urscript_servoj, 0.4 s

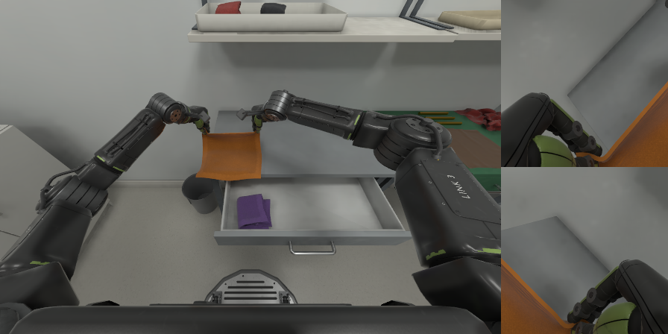R joints 87 20 -92 77 51 -53 54, 652 -26 862, 17 5 -98, 95 27 18, 0, tips 13 40 125, 24 49 125, 6 52 126, -10 43 56, -22 42 51. L joints 60 35 -49 85 45 -64 22, 647 182 859, 18 -4 -98, -94 27 -19, 0, tips 14 -39 125, 24 -48 125, 6 -51 126, -10 -43 56, -22 -42 51. Torso joints 315. Base. Head 0 50. Camera 100 1 1280, 64 0 -77, 0 -100 0
servoj([1.5165, 0.3576, -1.6050, 1.3428, 0.8891, -0.9249, 0.9475]) # right
rq_move(255) # right
set_thumb([0.013, 0.040, 0.125]) # right
set_index([0.024, 0.049, 0.125]) # right
set_middle([0.006, 0.052, 0.126]) # right
set_ring([-0.010, 0.043, 0.056]) # right
set_little([-0.022, 0.042, 0.051]) # right
servoj([1.0486, 0.6063, -0.8600, 1.4880, 0.7783, -1.1137, 0.3911]) # left
rq_move(255) # left
set_thumb([0.014, -0.039, 0.125]) # left
set_index([0.024, -0.048, 0.125]) # left
set_middle([0.006, -0.051, 0.126]) # left
set_ring([-0.010, -0.043, 0.056]) # left
set_little([-0.022, -0.042, 0.051]) # left
set_torso([0.315])
set_base([0.000, 0.000, 0.0000])
set_head([-0.0002, 0.8701])

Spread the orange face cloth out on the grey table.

servoj([1.4883, 0.4456, -1.5958, 1.5602, 0.6994, -0.9627, 1.1267]) # right
set_thumb([0.017, 0.058, 0.119]) # right
set_index([0.022, 0.041, 0.122]) # right
set_middle([0.006, 0.043, 0.122]) # right
servoj([0.9405, 0.7005, -0.8202, 1.6999, 0.6903, -1.0647, 0.5051]) # left
rq_move(254) # left
set_thumb([0.016, -0.058, 0.118]) # left
set_index([0.022, -0.040, 0.122]) # left
set_middle([0.006, -0.042, 0.121]) # left
set_little([-0.021, -0.041, 0.051]) # left
set_base([0.000, 0.000, -0.0002])
